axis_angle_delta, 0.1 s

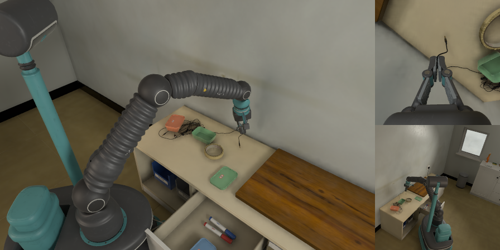R 654 356 502, 14 14 -98, -99 -3 -14, 1. Camera 399 -596 1282, 0 79 -61, 100 -4 -4

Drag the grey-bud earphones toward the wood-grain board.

position: 0.2 1.4 -2.3; rotation: 0.27 -0.56 0.78 3.2; gripper: 0.0
